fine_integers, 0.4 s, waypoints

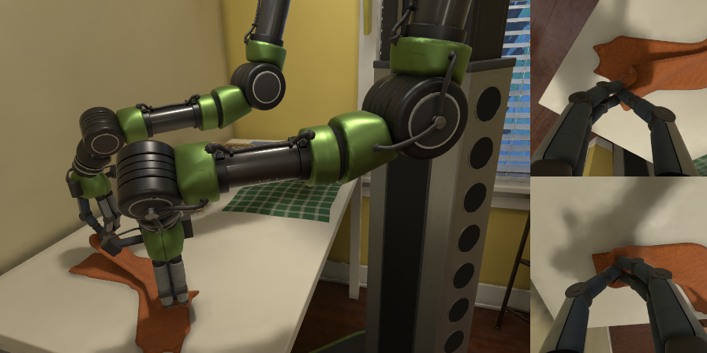R 573 -243 850, -4 3 -100, -74 67 5, 0, tips 0 -5 145, 12 7 147, -12 5 147. L 472 64 851, 0 -1 -100, -15 -99 1, 0, tips 0 8 144, 12 -3 147, -12 -4 146. Base. Camera 512 564 1220, -36 -87 -35, -91 41 -7
57263,-24268,84996,12665,-28416,-648,0,0,-515,14545,1151,671,14714,-1152,525,14675,47220,6383,85102,31250,-2302,-55,0,0,757,14450,1151,-310,14697,-1152,-365,14649,0,0,0

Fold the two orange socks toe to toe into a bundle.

60541,-23170,80739,12777,-28449,-670,44,0,2314,12729,1151,-1744,13437,-1151,-1778,13430,50436,7599,80776,31270,-2310,23,0,0,-1876,12831,1151,1987,13358,-1152,1782,13406,-3,12,1
